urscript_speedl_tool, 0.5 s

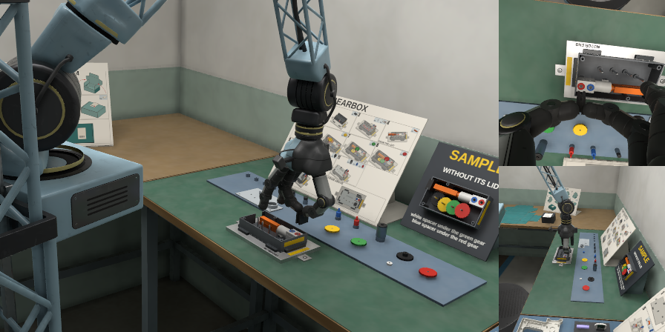R 146 492 1162, 1 100 0, -67 0 75, 5, tips 0 -16 158, 30 95 176, 0 12 160, -30 95 177. Camera 579, 2 32 95, 100 -5 0

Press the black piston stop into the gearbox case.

speedl(in_tool([0.005, 0.223, 0.017, 0.00, 0.00, 0.10]), a=5)
rq_move(255)
set_thumb([0.000, 0.000, 0.000])
set_index([0.000, 0.000, 0.000])
set_middle([0.000, 0.000, 0.000])
set_ring([0.000, 0.000, 0.000])
